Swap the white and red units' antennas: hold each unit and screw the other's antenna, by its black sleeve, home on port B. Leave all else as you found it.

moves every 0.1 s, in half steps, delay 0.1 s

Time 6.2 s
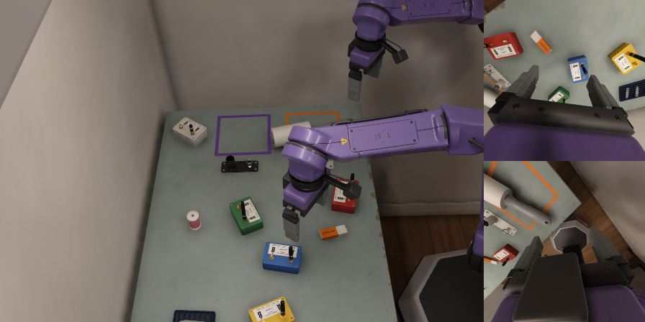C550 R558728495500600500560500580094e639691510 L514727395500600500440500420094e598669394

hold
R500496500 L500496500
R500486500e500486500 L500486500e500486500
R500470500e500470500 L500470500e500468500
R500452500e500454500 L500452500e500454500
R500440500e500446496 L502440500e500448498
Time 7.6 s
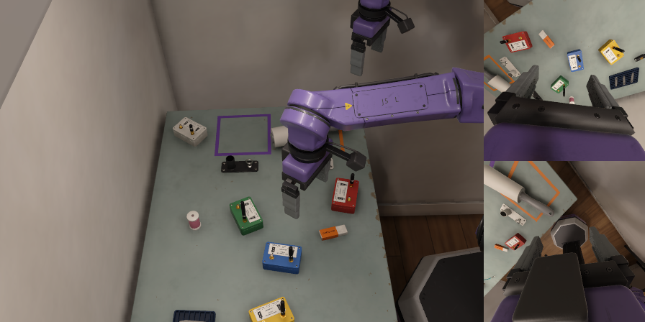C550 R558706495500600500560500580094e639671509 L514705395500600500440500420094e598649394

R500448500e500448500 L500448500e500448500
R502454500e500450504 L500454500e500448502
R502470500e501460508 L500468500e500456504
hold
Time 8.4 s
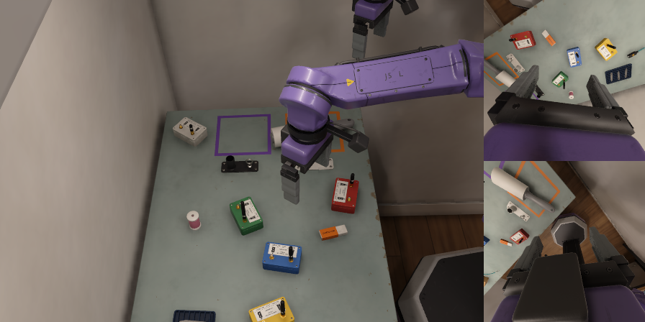C550 R558696495500600500560500580094e639659511 L514694395500600500440500420094e598636395

hold
B499500502
R500500500 B496500511
B490500524
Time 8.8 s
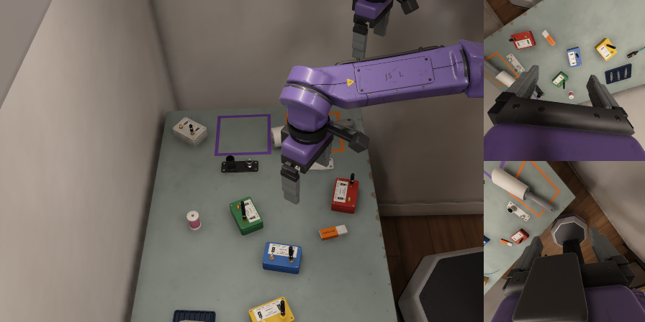C550 R558696495500600500560500580094e639659510 L514694395500600500440500420094e598636394

L504500496 B485499539
R501496492 B480499552
L503498494 B475499562
L502498496 B472498569
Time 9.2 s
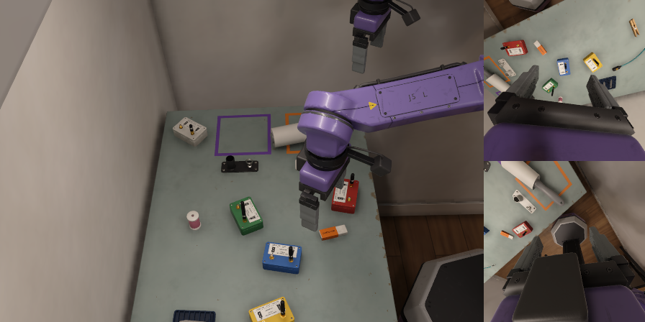C550 R555696481500600500551500586094e634659505 L521694377500600500449500414094e605636385

B470498575
R502498498 B470498577
B470498574
B472498571
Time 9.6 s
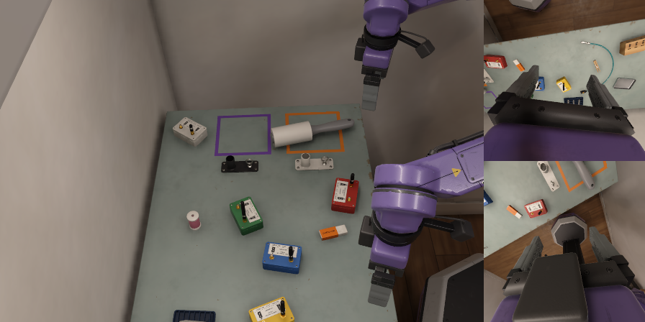C550 R554696451500600500532500595094e626659491 L544694342500600500468500405094e623636368

B475498563
B479499553
R498502504 B483499540
L496500504 B489499527
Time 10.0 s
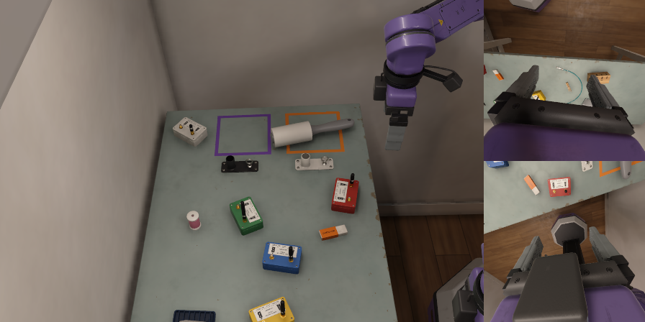C550 R559695424500600500513500599094e622659477 L569694316500600500487500401094e642636356

L496500504 B495500513
R497500506 L494500505
hold
L498500502
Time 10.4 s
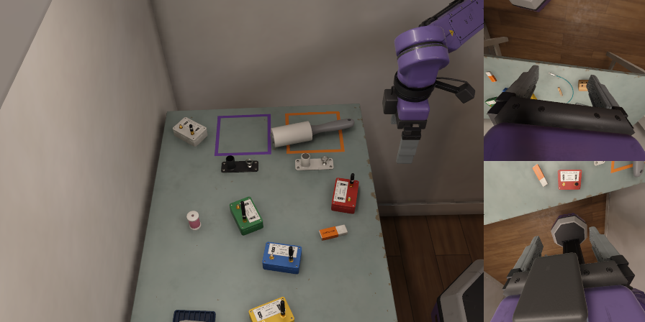C550 R561696418500600500508500600094e621659474 L576694310500600500492500400094e648636354

hold
hold
hold
R500502500
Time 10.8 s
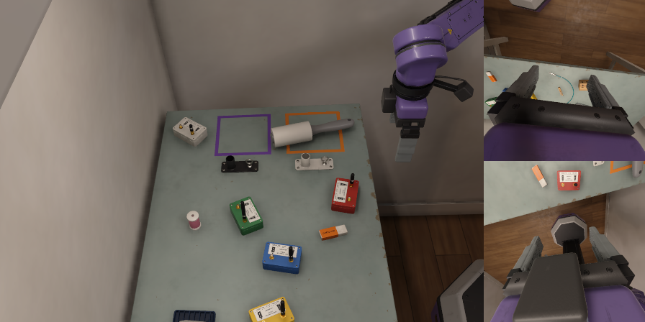C550 R561696419500600500508500600094e621659474 L576694310500600500492500400094e648636354

hold
hold
hold
hold
R498502502500508500460 L499502508500506498500
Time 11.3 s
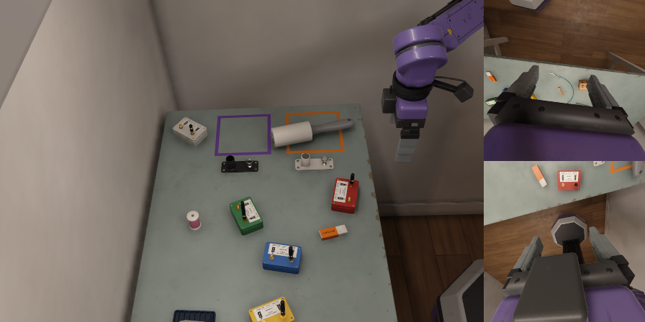C550 R561696419500600500508500600094e621659474 L576694310500600500492500400094e648636354

R498504502500518500460 L496506517500514496500
R496508504500534500460 L493512529499524492500
R494512505500546500466 L490516539497532490500
R493516507500558500500 L489520549497540488500
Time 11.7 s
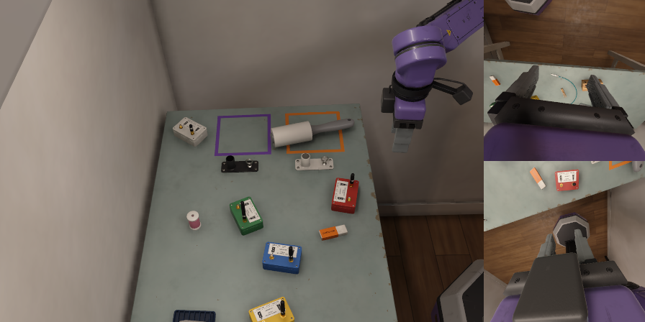C550 R561696419500600500518500598037e621659475 L575695313502600500485500401094e647636354

R491518507500566500500 L488522556494546487500
R491518509500570500500 L486524558494550485500
R491518509500572500500 L485524560492552485500
R491518509500572500500 L485526560492552485500
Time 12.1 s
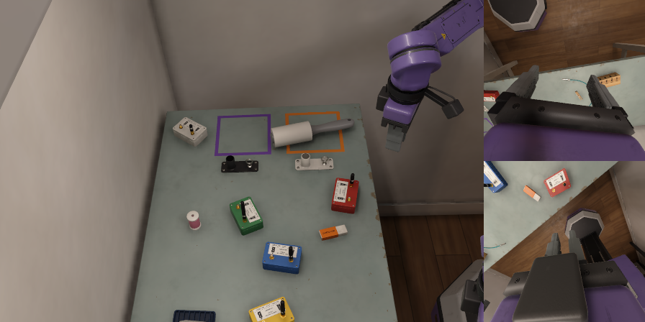C550 R559699420500600500553500585020e620660476 L573699322509599495459499409094e645637357

R491518507500574500500 L485526560492552487500e487510530
R491518507500574500500 L484524558490552487500
R491518507500572500500 L484524558489552489500e490508519
R491518509500572500500 L482524558489552489500e494502499
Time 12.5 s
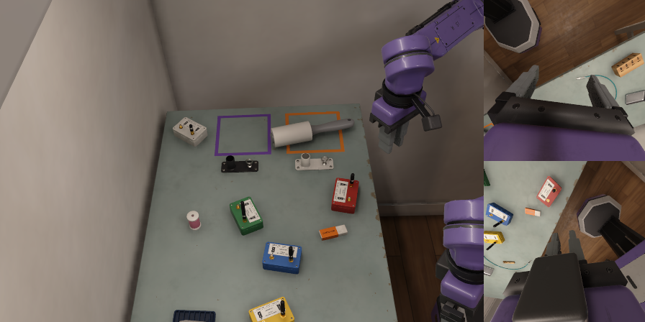C550 R558703422500600500584500554020e619662477 L570703332515598486433500426094e643639361

R491518509500572500500 L482524558489552491500e496498486
R491518507500572502500 L482524556487550491500e495500489
R491518507500572502500 L482524556487552493500e493500491
R491518509500574500500 L482524558485552496500e491502495
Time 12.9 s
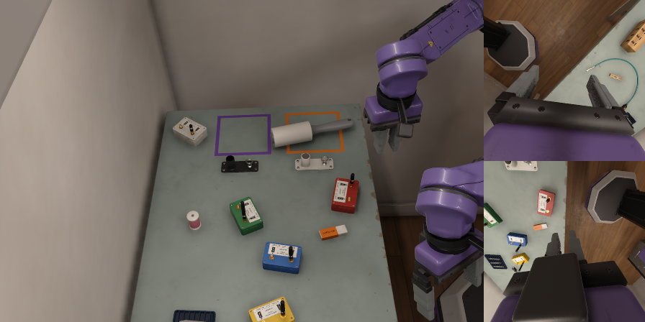C550 R556706423500600500599500513020e618663478 L567708342515595474413500451094e641639361

R491518509498574500500 L482524558485552496500e491502491
R491518509500574500500 L482524558483550496500e489504495
R491518507500572500500 L482524556484550498500e487504491
R491518507500572500500 L482524558484552500500e489502493
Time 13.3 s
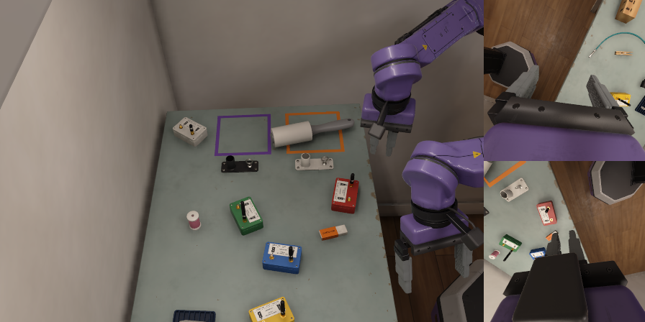C550 R554709425500600500595500469020e617665479 L564712352508592461402500480094e640640360

R491520507500572500500 L482524558486552500500e487502491
R491518507500572500500 L483522560486552502500e490504501
R491518509500572500500 L485524560484552502500e488504499
R491518509500572500500 L485524560484552504500e490506497
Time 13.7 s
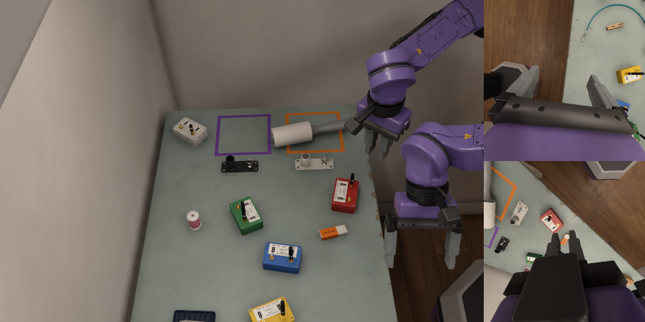C550 R553713426500600500573500431020e616667480 L561716362495588452401500511094e637641359

R491518509500572500500 L485524560485552506500e492504503
R491518507500574500500 L485522560487552508500e494504505
R491518507500574500500 L485522562487552508500e490504501
R491518507500572500500 L485522564487552510500e490506499
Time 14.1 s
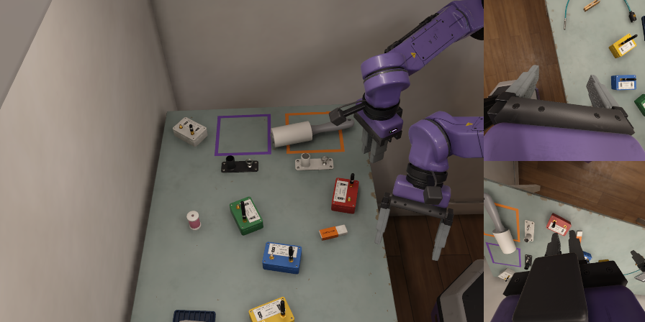C550 R551716427500600500537500407020e615668481 L558720373477582448409500542094e636641360

R491518507500572500500 L487524564487552510500
R491518507500572500500 L487524564489552511500e495504507
R491518509500574500500 L489522566489552511500e486506498
R491518509500572500500 L489522568491552513500e486506498
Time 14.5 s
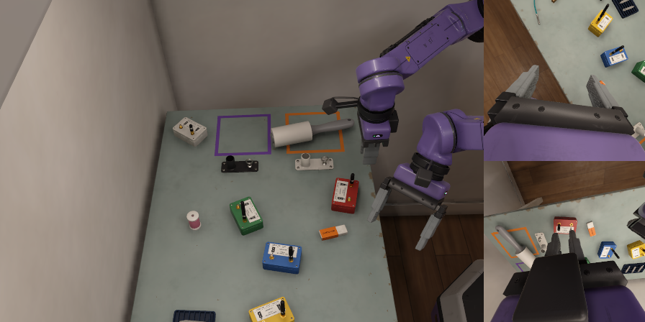C550 R549719429500600500493500400020e614670481 L555724384457576452427500568094e634643360

R491520507502572500500 L489522568491552513500e490506503
R491520507502572500500 L491524567492552515500e497504510
R491520507500572500500 L492524569494552515500e488506503
R491518509500572500500 L494524569494552515500e479510494
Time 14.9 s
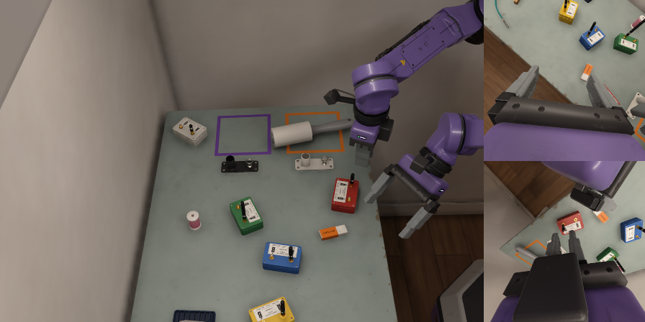C550 R548722430500600500451500413020e614672482 L553728396438570465451500587094e632644361

R491518509500574500500 L494524569496552515500e477512495
R491520507500574500500 L492524569498552516500
R491522507500572500500 L492524571500552516500
R491522507500572500500 L494526571500552516500
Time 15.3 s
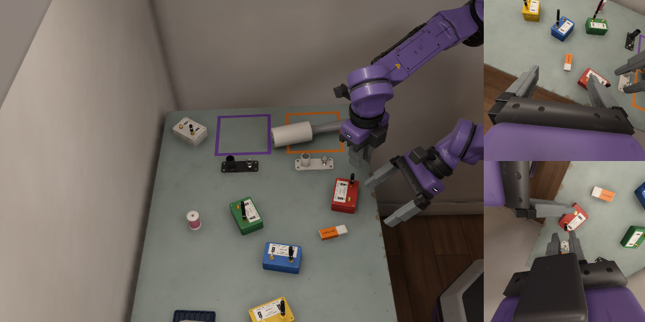C550 R546726431500600500418500443020e613674482 L552733408424563485481500598094e629646361

R491522509500572500500 L496528571500552516500e479516508
R491522507500566500500 L495528563502548516500e472520503
R493524507500556500500 L496528555504540514500e468522500
R494526505500540500500 L494528539503528510500
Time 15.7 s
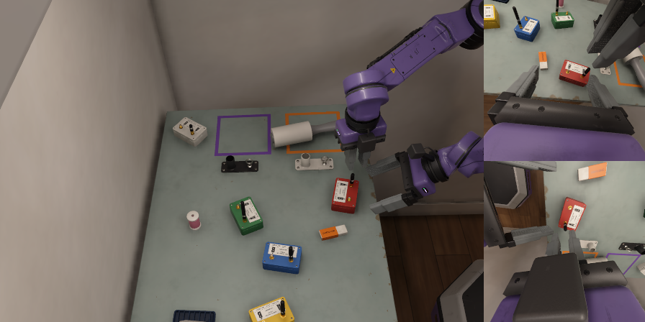C550 R544730433500600500402500482020e612676483 L551737421417555509511501599094e626648363

R496526502500524500500 L495530525503518506500
R500522502500512500500 L493526513
R500516500 L494520505
hold
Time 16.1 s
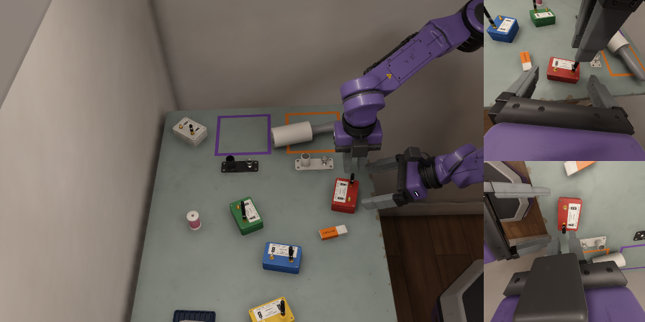C550 R544734433500600500400500501020e611678484 L550742426417551521525500597094e621652364

hold
hold
R502500500500510500480 L498502500
R502502500500522500500 L496506500
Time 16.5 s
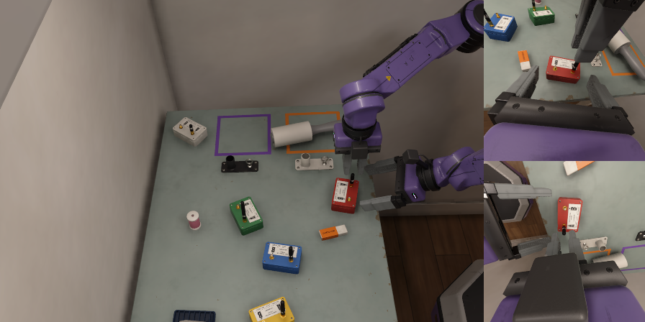C550 R544735433500600500400500501020e611679484 L550744426417551522525500597094e620653364

R500504500500534500500 L494510501
R500504500500540500500 L492512501
R500504498500542500500 L492514501498502500500
R502504498500544500500 L490514501
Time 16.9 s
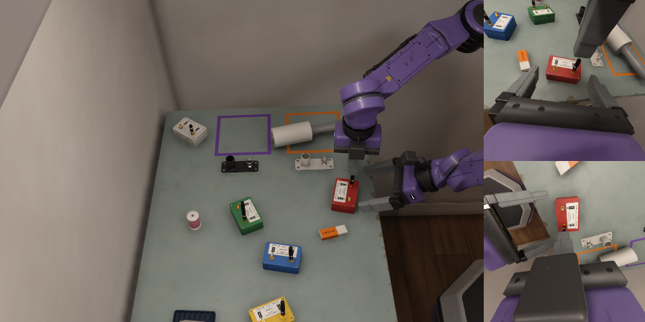C550 R544736433500600500402500518000e611679484 L549745427417551521525500597094e619654365

R500504500500544500500 L490514503
R500504500500544500500 L488516503
R500504500500544500500 L488518503
R500504500500544500500 L488518501
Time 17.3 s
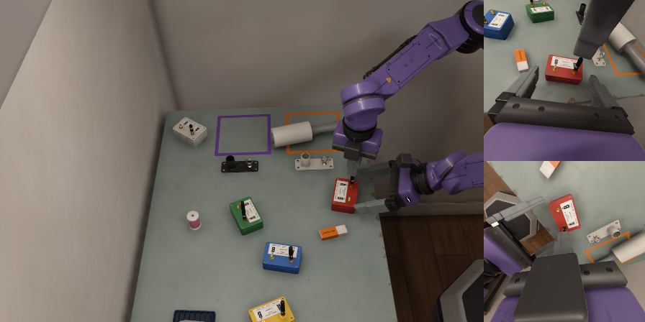C550 R544736433500600500410500544000e611679484 L547748427417551522526501597094e617656366

R502506500500544500500 L488518501
R502506500500542500500 L488518503
R500504500500538500500 L490516503
R500502500500534500500 L492514503
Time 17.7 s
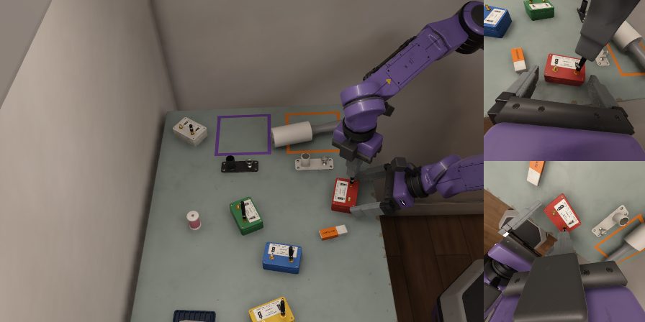C550 R544737433500600500425500566000e610680485 L545751427417551522526501597094e615659367

R500502500500526500500 L494510501
R502502500500518500500 L496506500
R500502500500510500500
R500500500
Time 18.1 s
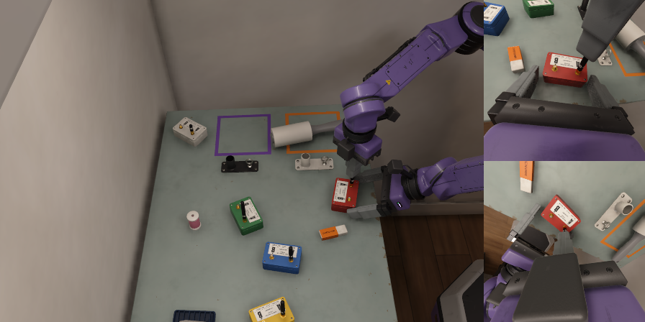C550 R544738433500600500437500578000e610680485 L544753428417551522526501597094e614660368

L500500500
L500500500500500500460
L500500500500500500460
L500500500500500500460
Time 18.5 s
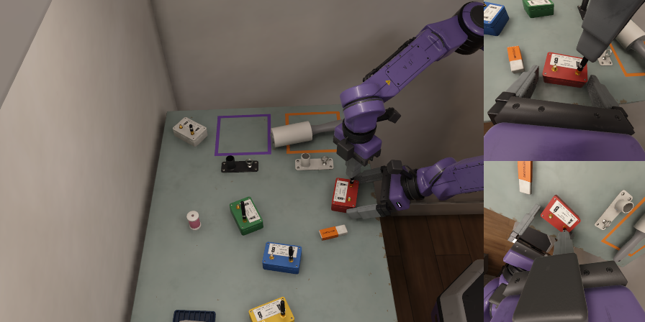C550 R544738433500600500439500579000e610680485 L544753428417551522526501597089e614661368

L500500500500500500490
L500500500500500500490
L500500500500500500490
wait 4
R500504500
R500508498
R500510498
R500510498
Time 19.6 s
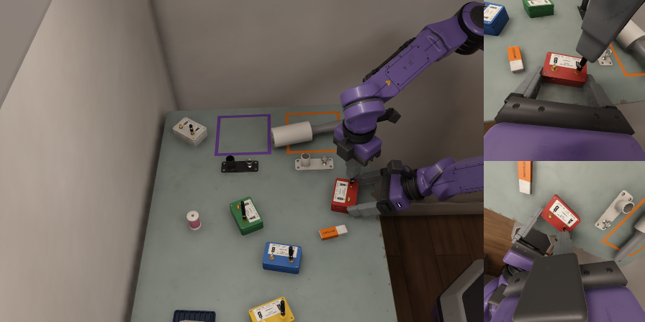C550 R544738433500600500439500579000e610681485 L544753428417551522526501597079e614661368

R500508500
R500510500
hold
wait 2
R500514500
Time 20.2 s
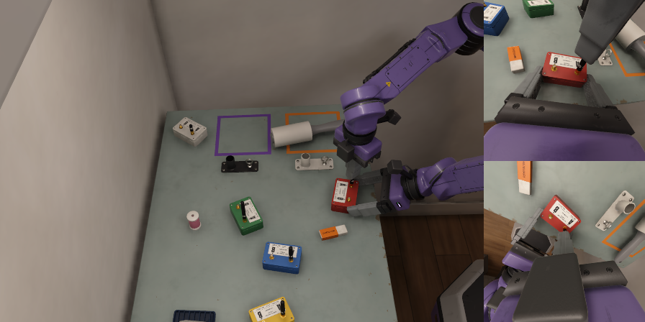C550 R544739433499600500439499579000e610681485 L544753428417551522526501597079e614661368

R500520500
R500522500
R500526500500498498500
R500526500500480498500
R500526500500460498500
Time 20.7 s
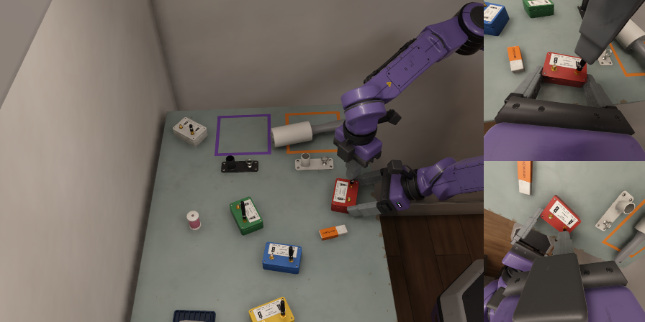C550 R544739433499600500438499579000e610681485 L544753428417551522526501597079e614661368

R500526500502442498500
R498526500502434498500
R498526500502430496500
R498524500500434496500
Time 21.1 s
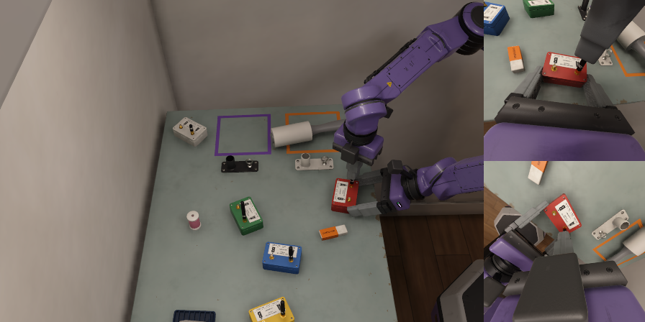C550 R544739433499600500416499555000e610681485 L544753428417551521525501597079e614661368

R498520500500452498500
R498512500
R498504500
R498494500500504498500
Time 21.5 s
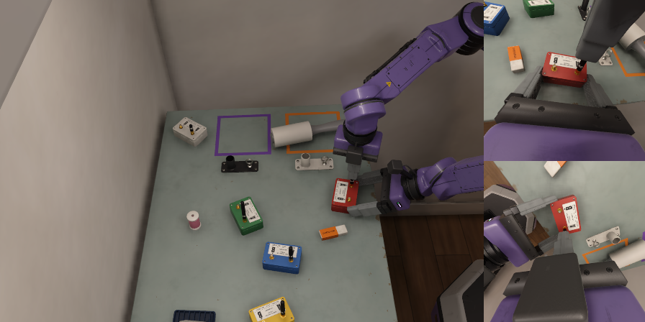C550 R544739433499600500405499532000e610681485 L544753428417551521525501597079e614661368

R498492500500532498500
R500494500500564500500
R502496500500588500500
R500498500500592500520
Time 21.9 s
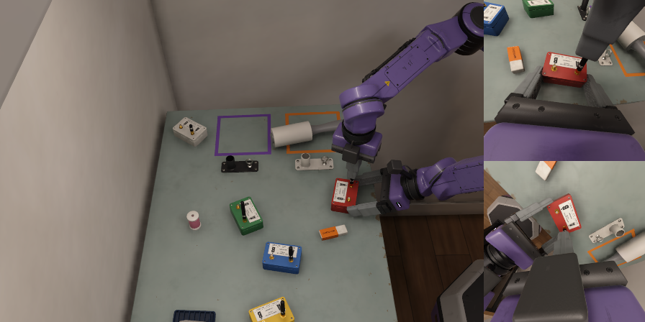C550 R544738433500600500415500552000e610680484 L544753428417551522526501597079e614661368

R500500500500566500500
hold
R500500500500510500500
R500502500 L500500500
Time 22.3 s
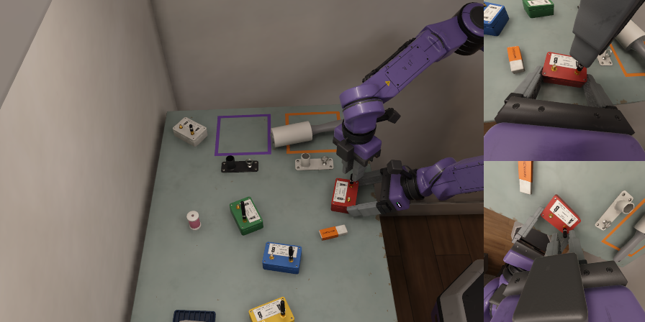C550 R544738433500600500439500579020e610681484 L543753428417551522526501597079e614661368

R500512500
R500524500
R500532500
R500532500
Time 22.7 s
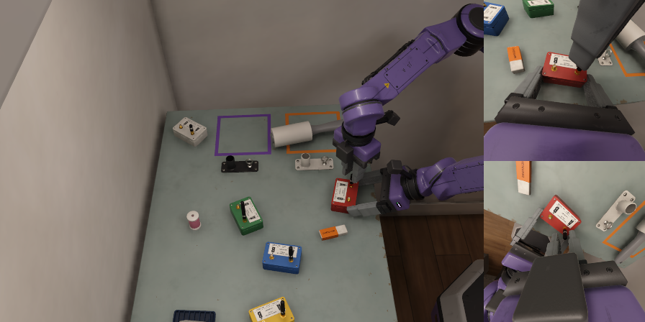C550 R544740433500600500439500579020e610681484 L543753428417551522526501597079e614661368

R502524500
R500516500
R500510500
R500508500
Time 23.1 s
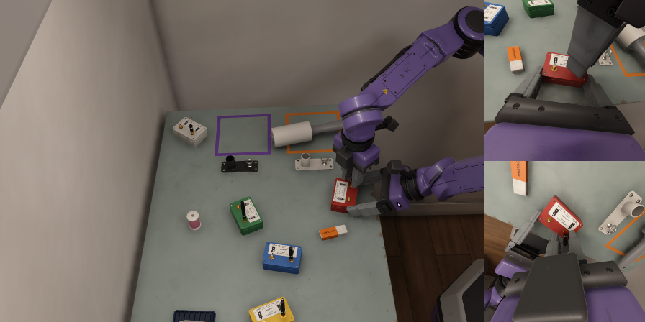C550 R544745433500600500439500579020e609684485 L543753428417551522526501597079e614661368

hold
hold
hold
hold
R500498500500500500480
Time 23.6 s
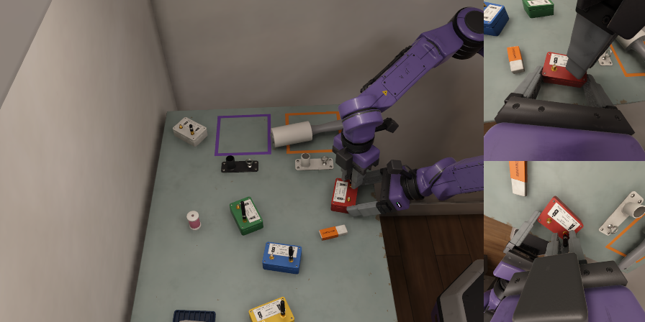C550 R544745433500600500439500579020e609684485 L543753428417551522526501597079e614661368

hold
hold
hold
R500500498500492500500
R502500498500454500500
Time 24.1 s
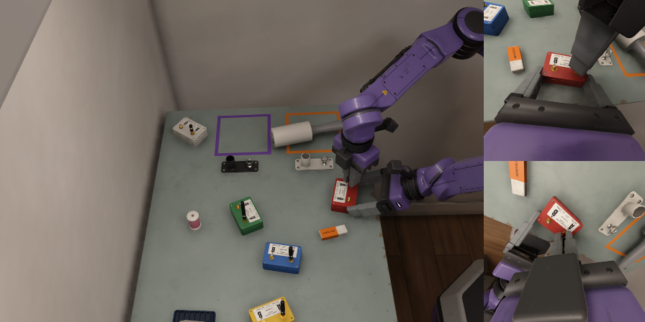C550 R544745433500600500439500579007e609684485 L543753428417551522526501597079e614661368

R502500500500410500500
R502500500500378500500
R500500500500364500500
R500500500500362500500
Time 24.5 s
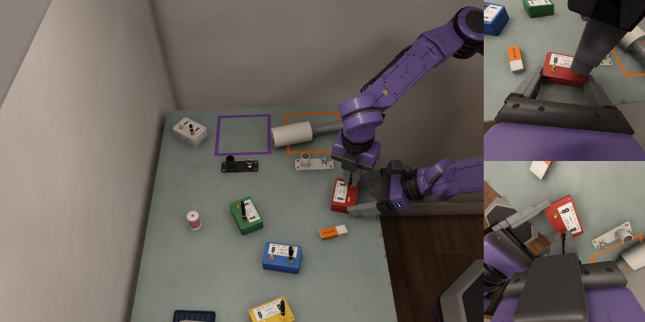C550 R544745433500600500407500538007e609684485 L544753428417551522526501597079e614661368

R500500500500362500500
R500500500500362500500
R500500500500362500500
R500500498500362500500
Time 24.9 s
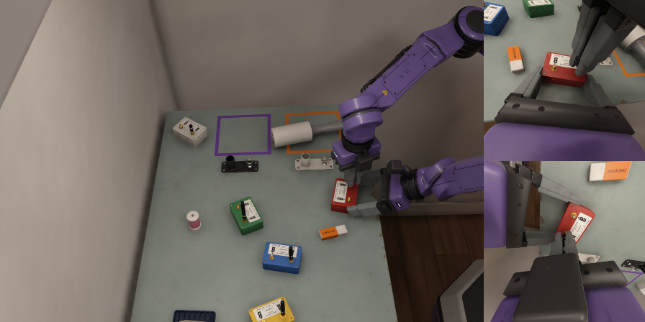C550 R544745433500600500410500456007e609683485 L543753428417551522526501597079e614661368

R500500498500362500500
R500500498498362500500
R500500498498362500500
R500500500498362500500
